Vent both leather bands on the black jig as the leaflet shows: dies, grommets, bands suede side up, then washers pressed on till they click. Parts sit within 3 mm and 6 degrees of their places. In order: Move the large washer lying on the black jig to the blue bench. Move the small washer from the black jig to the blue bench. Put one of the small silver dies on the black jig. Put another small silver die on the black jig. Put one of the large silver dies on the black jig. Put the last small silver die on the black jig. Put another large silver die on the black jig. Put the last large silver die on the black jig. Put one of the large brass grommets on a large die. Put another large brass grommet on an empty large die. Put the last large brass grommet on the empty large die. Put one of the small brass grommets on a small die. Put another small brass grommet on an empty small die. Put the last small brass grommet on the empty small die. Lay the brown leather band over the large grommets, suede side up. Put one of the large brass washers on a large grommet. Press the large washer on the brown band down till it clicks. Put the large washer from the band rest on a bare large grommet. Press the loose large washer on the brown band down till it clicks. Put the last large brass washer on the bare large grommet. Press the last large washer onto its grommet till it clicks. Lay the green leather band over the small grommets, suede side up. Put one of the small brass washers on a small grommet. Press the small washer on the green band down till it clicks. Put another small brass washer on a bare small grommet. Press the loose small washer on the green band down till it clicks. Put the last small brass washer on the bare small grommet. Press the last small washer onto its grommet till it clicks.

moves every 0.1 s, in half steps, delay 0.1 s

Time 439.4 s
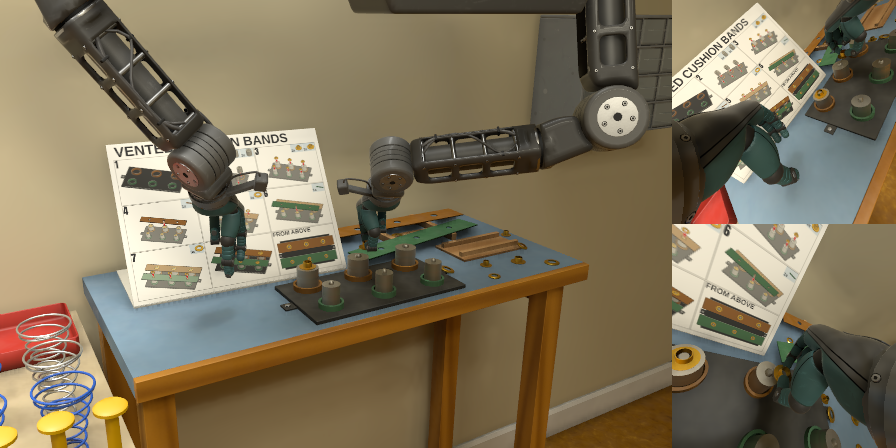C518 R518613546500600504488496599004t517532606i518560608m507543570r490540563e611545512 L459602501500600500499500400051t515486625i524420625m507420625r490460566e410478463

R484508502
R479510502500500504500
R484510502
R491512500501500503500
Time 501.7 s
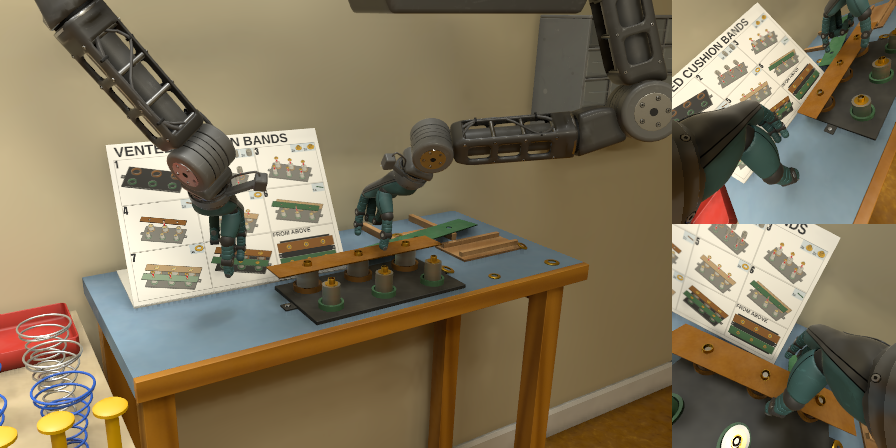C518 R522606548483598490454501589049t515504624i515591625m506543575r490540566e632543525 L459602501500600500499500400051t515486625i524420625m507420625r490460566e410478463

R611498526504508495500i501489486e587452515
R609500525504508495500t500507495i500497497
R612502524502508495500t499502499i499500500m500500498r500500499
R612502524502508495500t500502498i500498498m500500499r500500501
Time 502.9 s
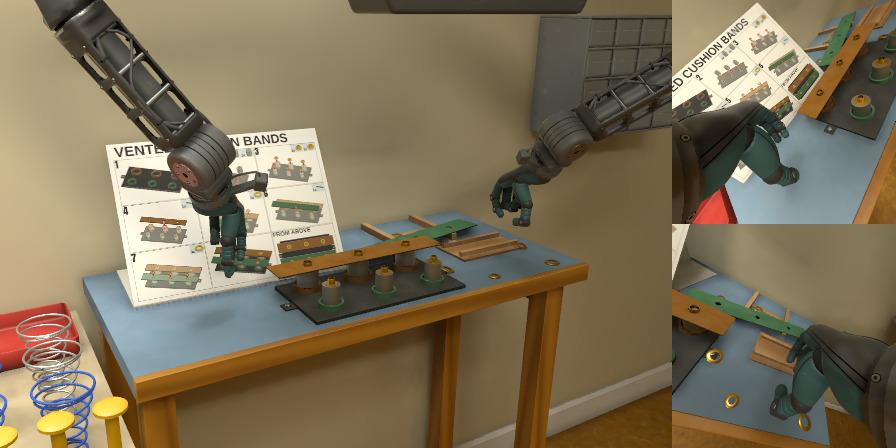C518 R591606564493600499468499595024t516520606i517573607m506544573r490540565e676503540 L459602501500600500499500400051t515486625i524420625m507420625r490460566e410478463

R604524523505506494500i500501500m500500501r500500501
R586552519505508494500t500499500
R562576513502508495500
R534574507502506496500
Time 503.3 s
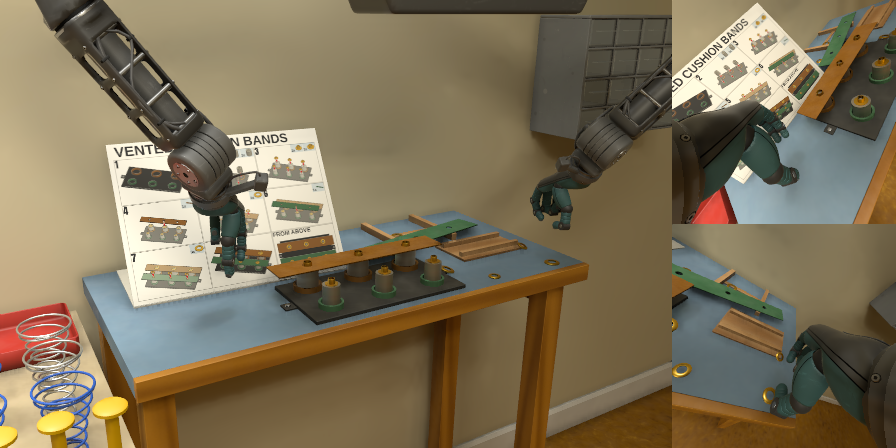C518 R613611570497600502472497596023t516520606i516574607m506544574r490540566e679493544 L459602502500600500499500400051t515486625i524420625m507420625r490460566e410478463

R514554502
R504530500
R500512500501500498500
hold
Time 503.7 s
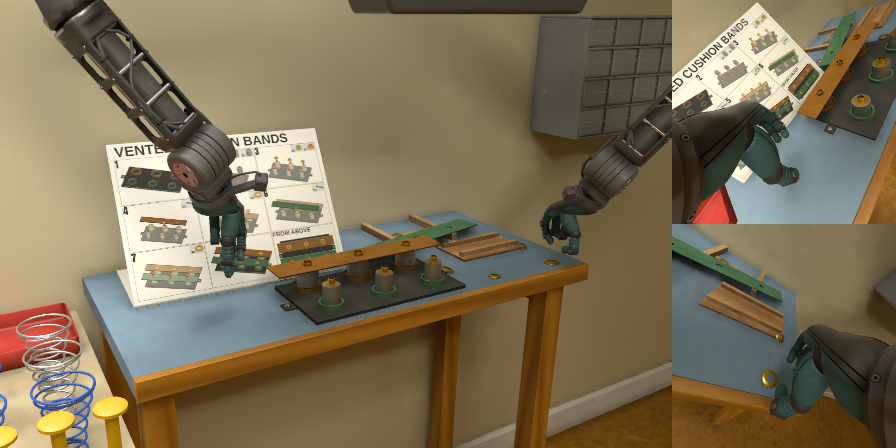C518 R617623571498600503475497597024t516520606i517574607m506544574r490540566e676501539 L459602501500600500499500400051t515486625i524420625m507420625r490460566e410478463

hold
hold
R500500500
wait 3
R494512499
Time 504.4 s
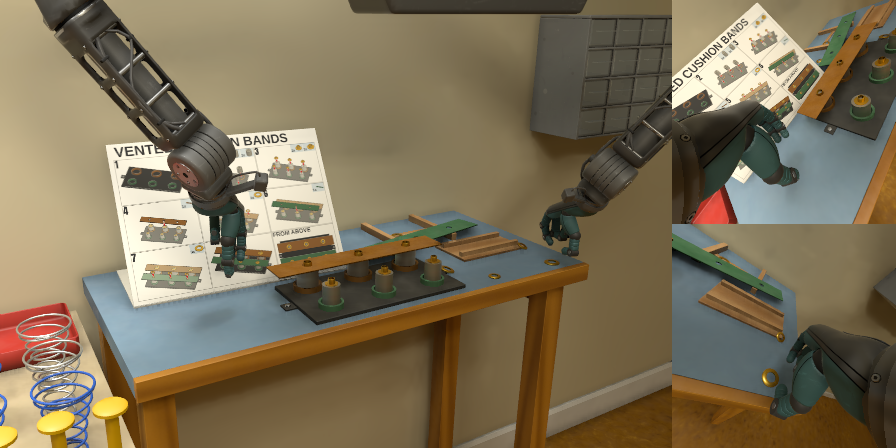C518 R617623571499600503475497597024t516520606i517574607m506544574r490540566e676502538 L459602501500600500499500400051t515486625i524420625m507420625r490460566e410478463

R489524500e488524492
R487530499e486528492
R491526500
R496522498
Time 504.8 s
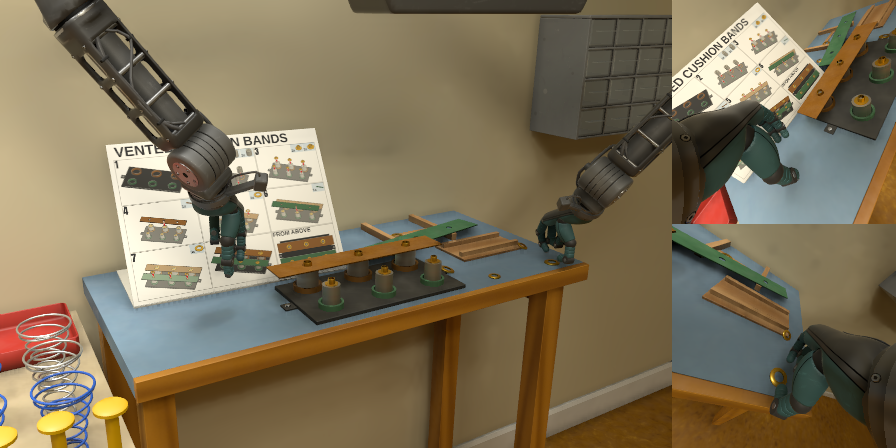C518 R615628570499600503475497597024t516520606i517574607m506544574r490540566e674507536 L459602502500600500499500400051t515486625i524420625m507420625r490460566e410479463

R498516499
R502510501
hold
hold
Rt501504500i501495500
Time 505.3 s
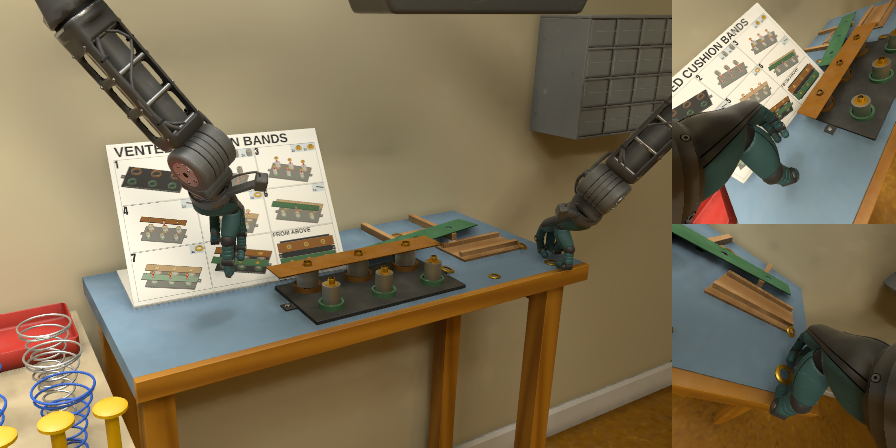C518 R615630570499600503475497597024t516520606i517574607m506544574r490540566e673508535 L459602501500600500499500400051t515486625i524420625m507420625r490460566e410478463

hold
Ri500495501
Rt500503501i500495500
R499502502t500503501i500495500
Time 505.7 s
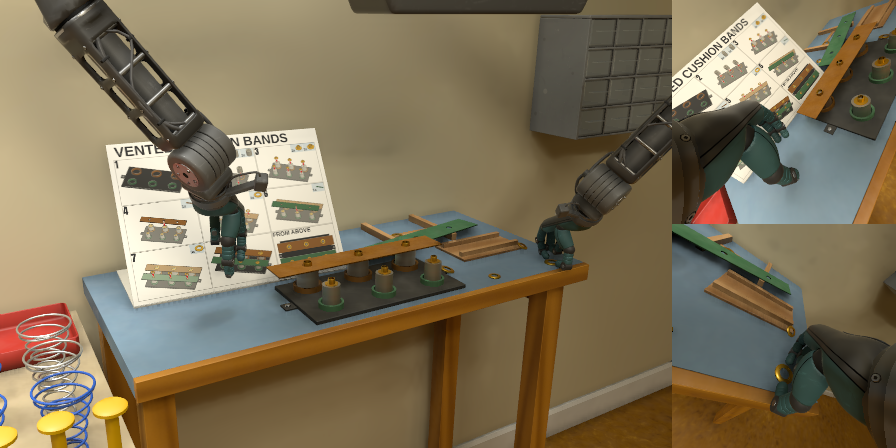C518 R615630570499600503475497597018t517523605i517568608m506544574r490540566e673508535 L459602501500600500499500400051t515486625i524420625m507420625r490460566e410479463

Rt501503501i501495500
Rt501503501i501495501
Rt501500500i500499499m500500499r500500499
Rm500500498r500500498
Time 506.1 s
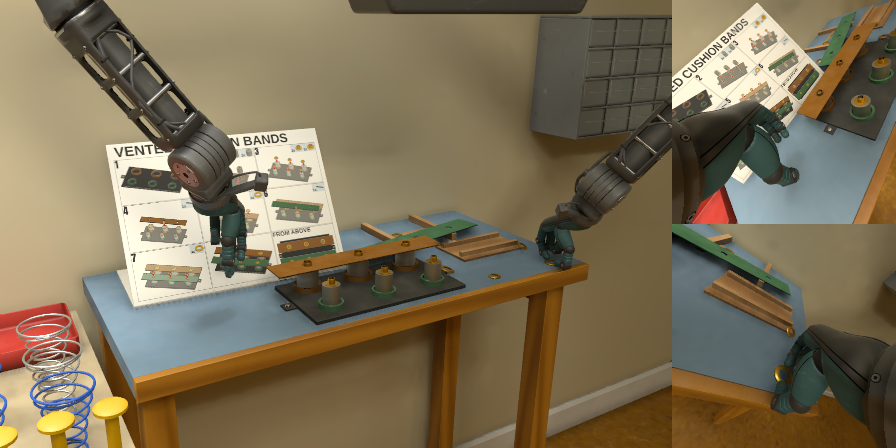C518 R615630570499600503475497597015t517524607i518565609m506544574r490540566e673508536 L459602502500600500499500400051t515486625i524420625m507420625r490460566e410478463

Rt500500499m500500497r500500497
hold
hold
R499500502
R499486502
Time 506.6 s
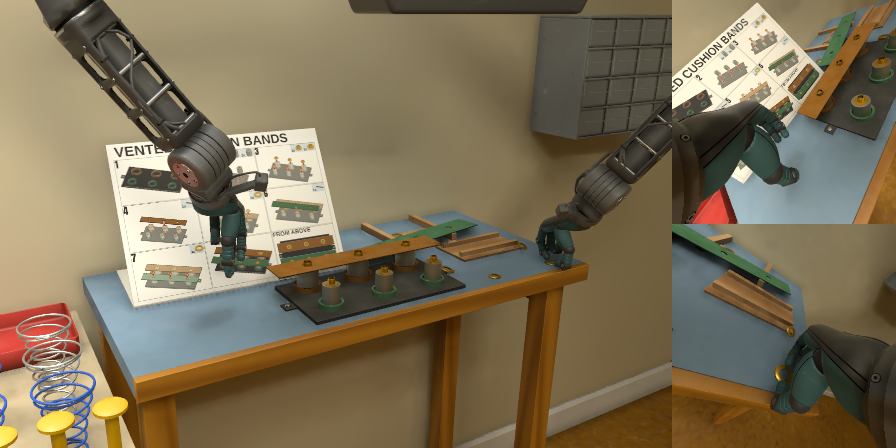C518 R615630570499600503475497597015t517524605i517566607m506544571r490540563e673508535 L459602501500600500499500400051t515486625i524420625m507420625r490460566e410478463

R500466500
R495440498500496500500m500500499r500500499
R485422495500492500500
R458422490500490500500
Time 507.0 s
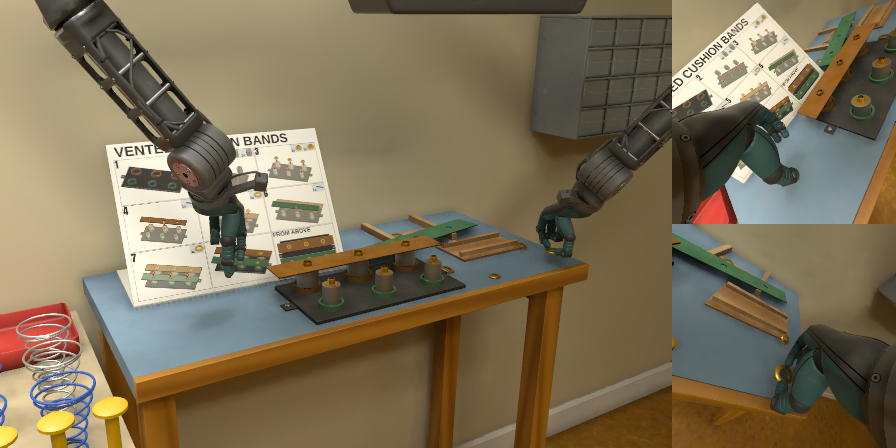C518 R614622570499600503473497596015t517524606i517565607m506544570r490540563e675503538 L459602501500600500499500400051t515486625i524420625m507420625r490460566e410478463

R434432481500488500500
R411456473500488500500
R400478473500488500500e480548476
R392494471500488500500e468566468
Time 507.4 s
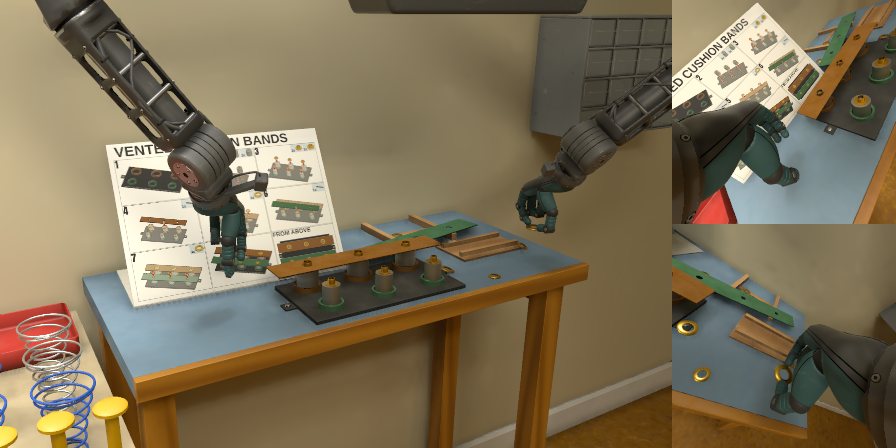C518 R600610566499600503465497594015t517524606i518565607m506544570r490540562e677499541 L459602502500600500499500400051t515486625i524420625m507420625r490460566e410478463

R392498473502488501500e460572467
R394500472501488503500
R394500472499488502500t499501500
R394500472500488500500
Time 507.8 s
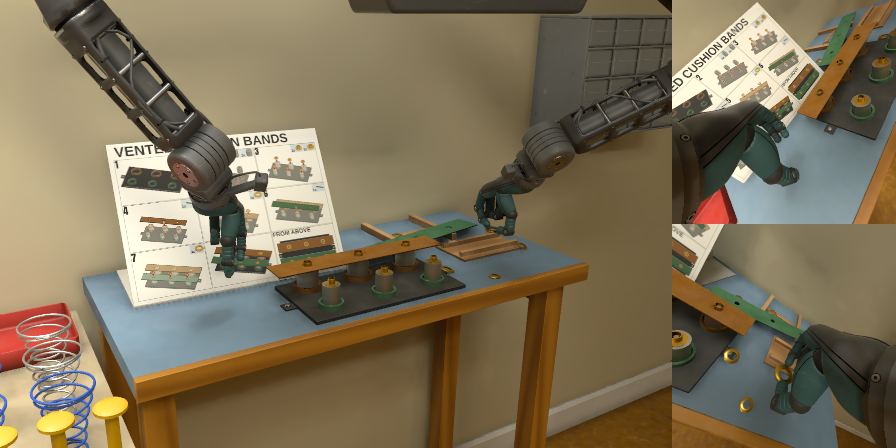C518 R578609560498600503458496590015t517524606i518565607m506544570r490540562e670513534 L459602501500600500499500400051t515486625i524420625m507420625r490460566e410479463

R392500471500488500500
R395500470500488500500i500498500e434564481
R396500473500488500500e431560487
R396500473500488500500e428556485
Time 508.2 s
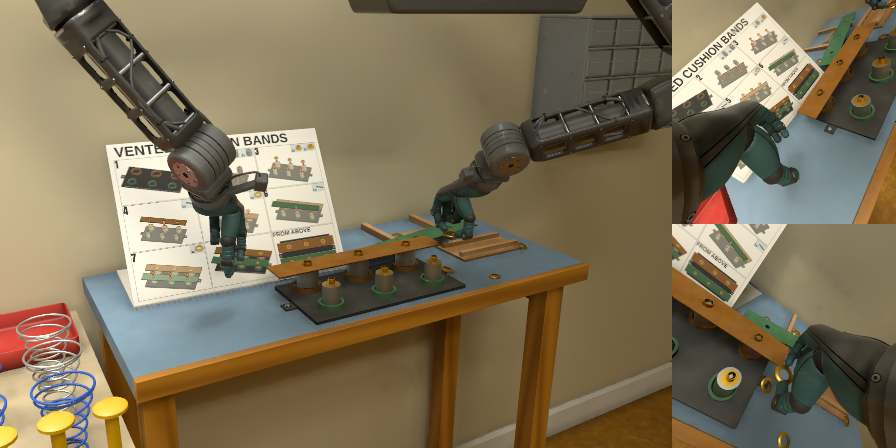C518 R556609553499600503450497587015t516524606i517565608m506544570r490540562e657528527 L459602501500600500499500400051t515486625i524420625m507420625r490460566e410478463

R395498470499488502500e422550483
R395498470499488502500e419546485
R396500473500488500500e415542490
R396500473500488500500e414538492
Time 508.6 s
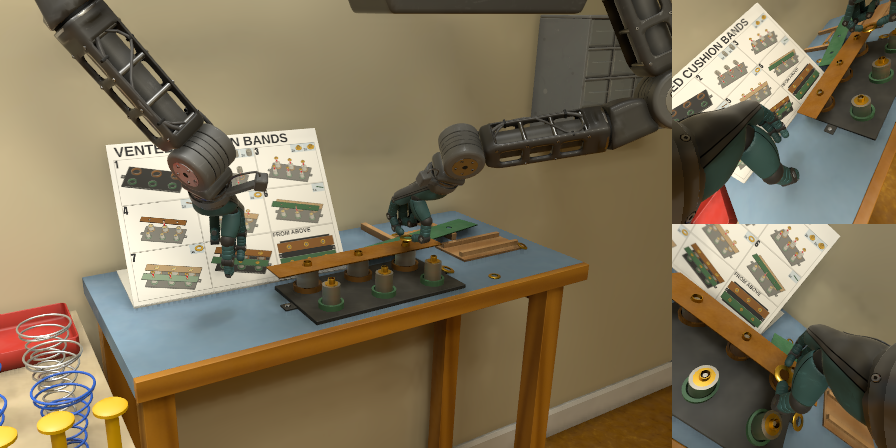C518 R534609547498600503443497582015t516524606i517565608m506544570r490540562e641538524 L459602501500600500499500400051t515486625i524420625m507420625r490460566e410478463

R394500472500488500500e411532493
R394500472500488500500e408526494
R396500473502488501500e408520496
R398502474499488502500e409516496
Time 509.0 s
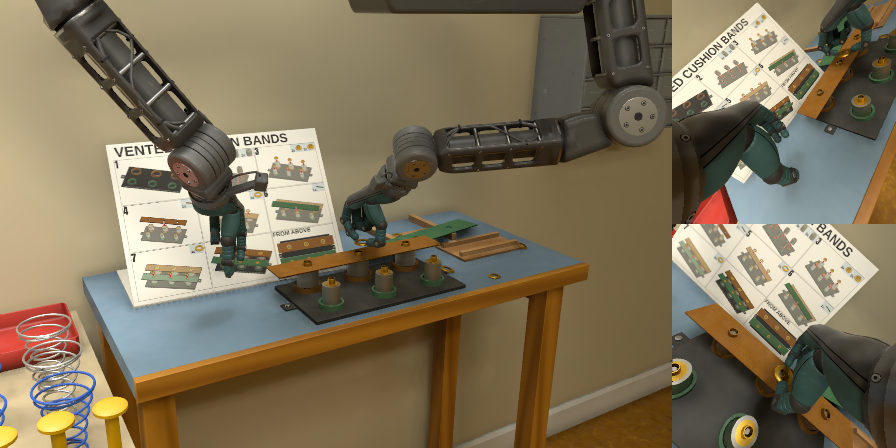C518 R512609541498600503436497577015t516524606i517565608m506544570r490540562e622545522 L459602501500600500499500400051t515486625i524420625m507420625r490460566e410478463

R404506474499488502500e413510498
R426510480500492500500e431506502
R453514488500494500500e454502504
R479512493
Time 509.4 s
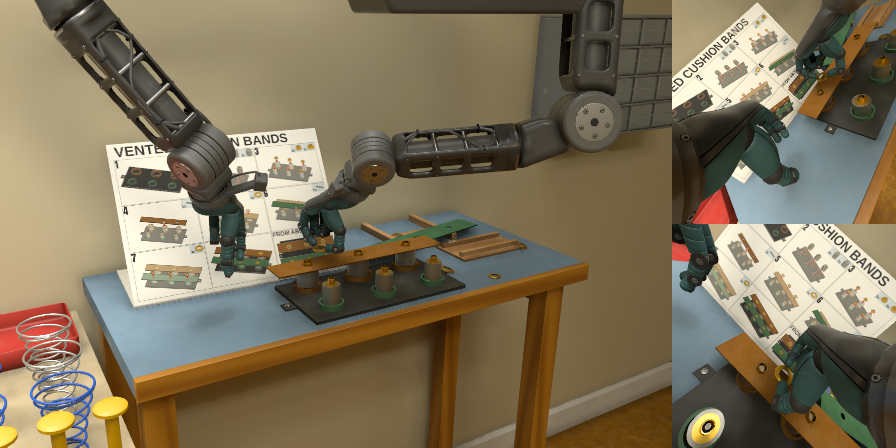C518 R494611536498600503431497572015t516524606i517565608m506544570r490540562e604548521 L459602501500600500499500400051t515486625i524420625m507420625r490460566e410478463

hold
R498500499
hold
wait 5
R492506494
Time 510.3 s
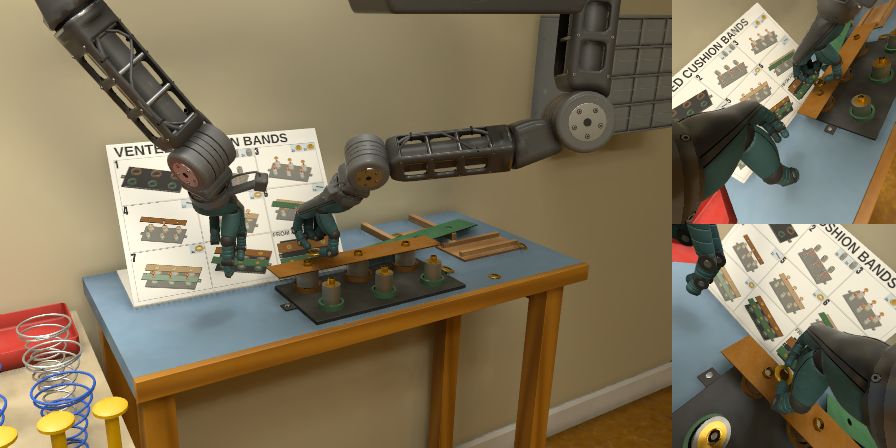C518 R493612536498600502430497571015t516524606i517565608m506544570r490540562e601548522 L459602501500600500499500400051t515486625i524420625m507420625r490460566e410478463

R486510487
R483510484
R487510485
R491510491
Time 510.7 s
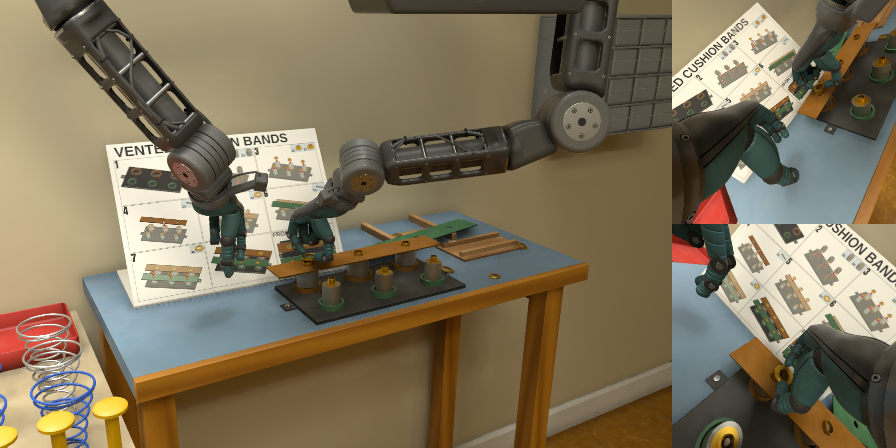C518 R490614533498600502430497571015t516524606i517565608m506544570r490540562e599548521 L459602501500600500499500400051t515486625i524420625m507420625r490460566e410478463

R496510498
R500510500
R500510500
R500506500
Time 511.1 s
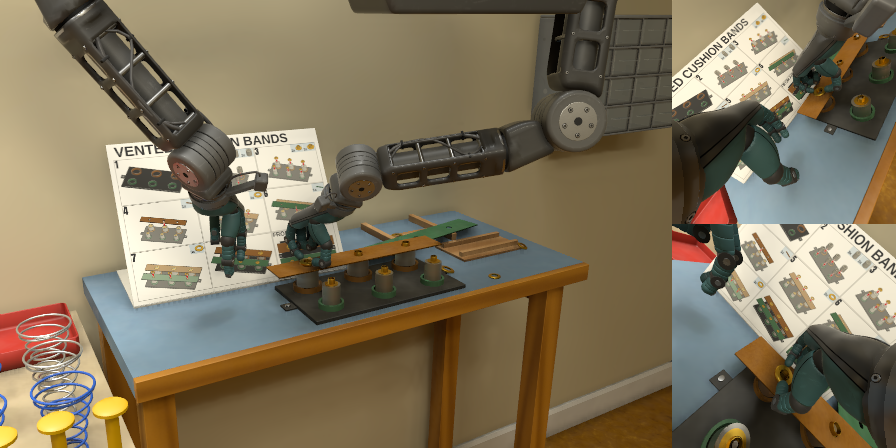C518 R489616532498600502430497571015t516524606i517565608m506544570r490540562e597547520 L459602501500600500499500400051t515486625i524420625m507420625r490460566e410478463

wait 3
Rt500501500i500499500
Rt500501500
Rt500499500i500501500
Rt500496501i500503500
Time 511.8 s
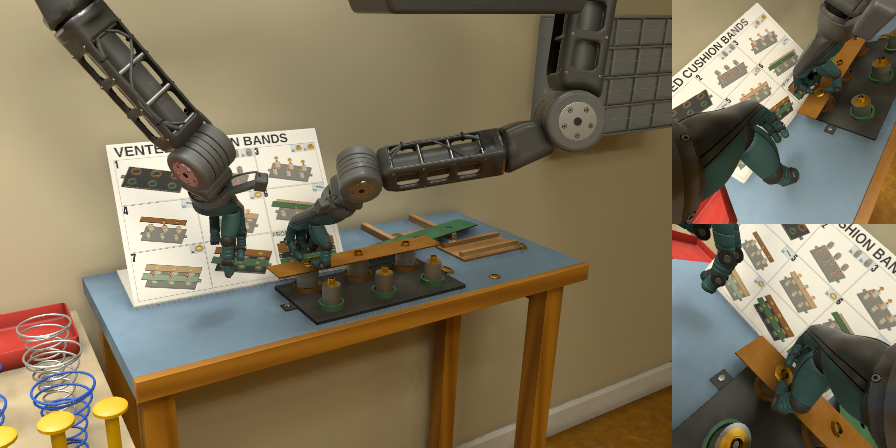C518 R489616532498600502430497571015t516525607i517566608m506544570r490540562e597547520 L459602501500600500499500400051t515486625i524420625m507420625r490460566e410478463

Rt499495500i499504500
Rt500499500i499505500m500500502r500500502
Rm500500503
Rm500500503r500500503
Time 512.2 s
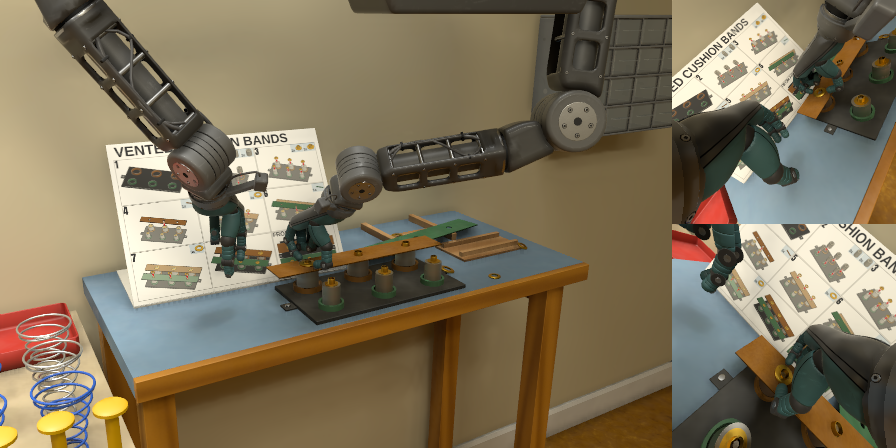C518 R489616532498600502430497571021t516521607i517571608m506544571r490540563e597547520 L459602501500600500499500400051t515486625i524420625m507420625r490460566e410478463

Rm500500502
R500494500
R502488501t501505500i501494500m500500501r500500501
R502490501
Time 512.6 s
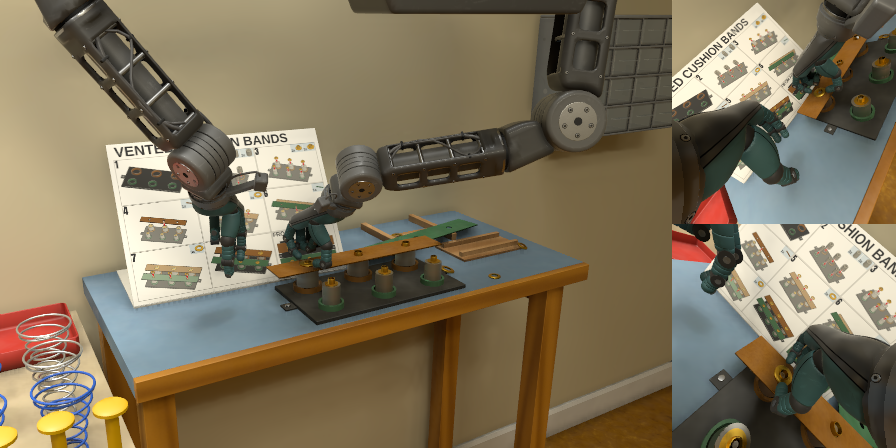C518 R489616532498600502430497571020t516522607i517571608m506543574r490540566e597547520 L459602501500600500499500400051t515486625i524420625m507420625r490460566e410478463

Ri501494500
Ri500496500
Rt500501500
Rt500502500
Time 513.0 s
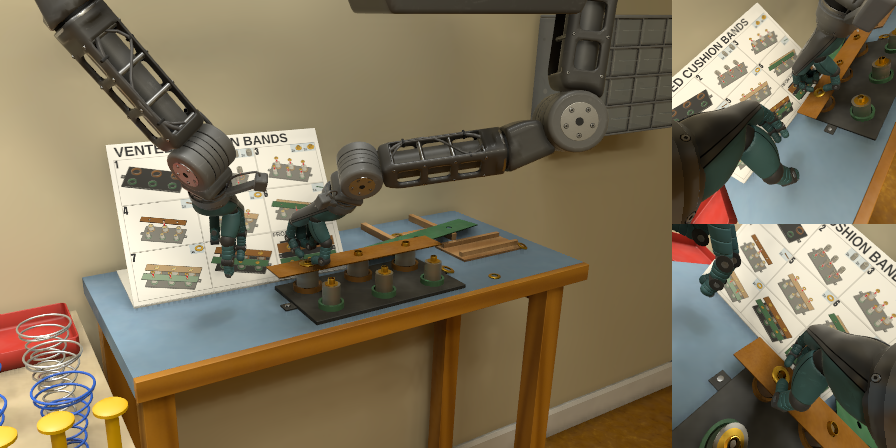C518 R490615533498600502430497571011t517527607i518564608m506543574r490540566e598547520 L459602501500600500499500400051t515486625i524420625m507420625r490460566e410478463

Rt500500499i500499499
R500498500t501502498i501497498m500500499r500500499
R500500500t500502500i500500499m500500501r500499500
R500506500t500502500i500498500m500500499r500500499
R500514500t500504499i500496499m500500497r500500497
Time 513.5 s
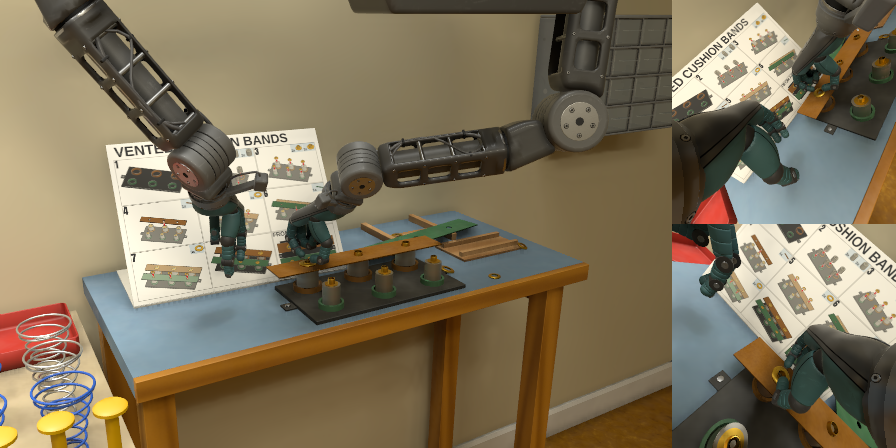C518 R490615532498600502430497571008t517530606i518562607m506543574r490540566e598547520 L459602501500600500499500400051t515486625i524420625m507420625r490460566e410478463

R502516501t500501500i500501500m500500501r500501500
R503514499m500500502
R505518498t500499502i499504502r500500502
R505520498
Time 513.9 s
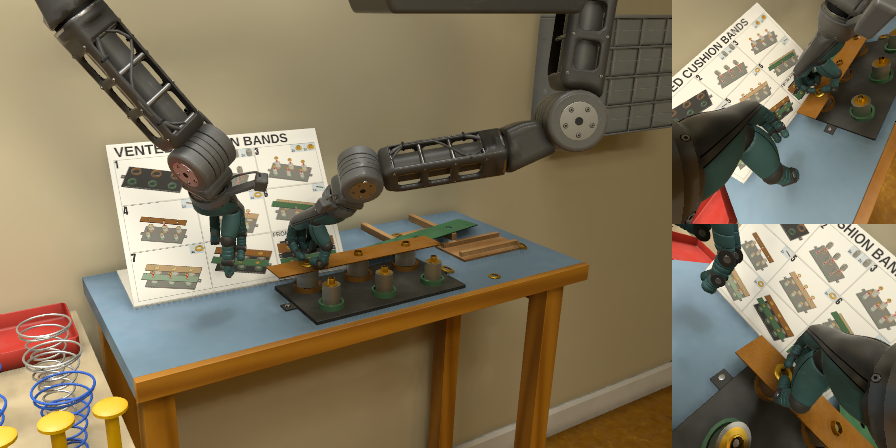C518 R489616532497600502430496571005t517532604i518561606m506543574r490541566e597547520 L459602501500600500499500400051t515486625i524420625m507420625r490460566e410478463

R506520501t501497503i499504503
Rt501497504
Ri499504504
Rt502496504i499505504
R506518501t501493505i498508504
R506512501t501492505i498510504
R506504501t501487505i497514504
